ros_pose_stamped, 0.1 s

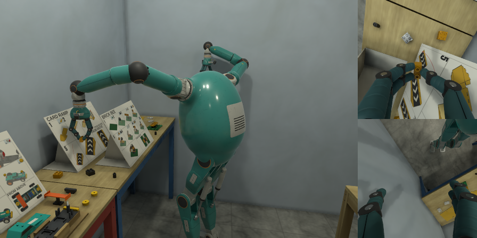R 294 -414 381, 0 1 -100, 0 100 1, 126, tips 0 -75 146, 12 74 147, -12 74 147. L 248 689 167, 0 1 -100, 69 73 1, 10, tips 0 14 145, 12 -13 146, -12 -13 146. Base. Camera -859 1268 568, 63 -74 -26, -76 -65 2
right_pose: {position: {x: 0.2937, y: -0.4140, z: 0.3810}, orientation: {x: 0.000, y: -1.000, z: -0.005, w: 0.001}}
right_gripper: {position: 0.1261}
right_thumb: {thumb_x: 0.0000, thumb_y: -0.0749, thumb_z: 0.1456}
right_index: {index_x: 0.0115, index_y: 0.0736, index_z: 0.1467}
right_middle: {middle_x: -0.0115, middle_y: 0.0736, middle_z: 0.1467}
left_pose: {position: {x: 0.2483, y: 0.6887, z: 0.1666}, orientation: {x: -0.369, y: -0.930, z: -0.006, w: 0.005}}
left_gripper: {position: 0.0098}
left_thumb: {thumb_x: 0.0000, thumb_y: 0.0140, thumb_z: 0.1448}
left_index: {index_x: 0.0115, index_y: -0.0127, index_z: 0.1464}
left_middle: {middle_x: -0.0115, middle_y: -0.0131, middle_z: 0.1461}
base: {forward: 0.0000, left: 0.0000, turn_left: 0.000}

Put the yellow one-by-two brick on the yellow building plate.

right_pose: {position: {x: 0.2936, y: -0.4140, z: 0.3812}, orientation: {x: 0.000, y: -1.000, z: -0.006, w: 0.001}}
left_pose: {position: {x: 0.2788, y: 0.6414, z: 0.1650}, orientation: {x: -0.430, y: -0.903, z: -0.002, w: 0.004}}
left_gripper: {position: 0.0000}
left_thumb: {thumb_x: 0.0000, thumb_y: -0.0040, thumb_z: 0.1358}
left_index: {index_x: 0.0115, index_y: 0.0032, index_z: 0.1398}
left_middle: {middle_x: -0.0115, middle_y: 0.0022, middle_z: 0.1397}
